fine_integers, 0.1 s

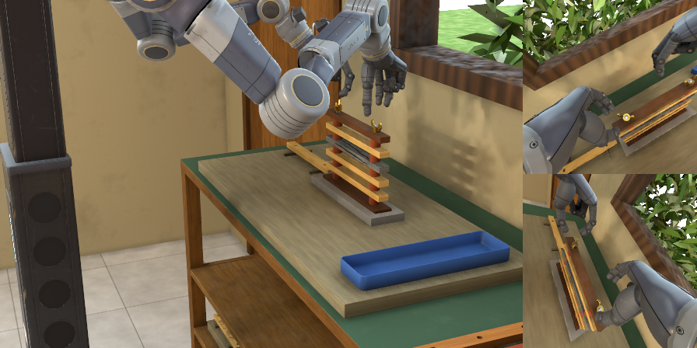R 573 -72 266, -1 4 -100, 79 62 2, 70, tips 15 4 125, 24 89 126, 6 89 125, -10 40 66, -22 39 60. L 569 116 254, -2 -30 -95, -99 13 -2, 32, tips 15 -25 124, 24 -71 125, 6 -71 125, -10 -40 66, -22 -39 59. Base. Camera -256 -1491 675, 35 88 -32, 93 -38 -2
57261,-7185,26558,-13618,-28023,-494,6987,1517,411,12453,2423,8869,12569,638,8927,12545,-978,3995,6637,-2159,3865,5955,56921,11584,25416,19113,-21848,3165,3159,1522,-2473,12391,2354,-7144,12505,601,-7119,12516,-969,-3986,6577,-2167,-3942,5933,0,0,0

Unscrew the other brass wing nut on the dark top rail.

57405,-6667,26681,-12801,-28623,-182,6987,1525,421,12456,2420,8890,12568,633,8921,12542,-982,3989,6629,-2139,3861,5959,56871,12401,24954,19721,-20992,3421,3363,1518,-2288,12423,2352,-7097,12515,598,-7160,12536,-973,-3978,6603,-2144,-3933,5893,-1,-5,-2
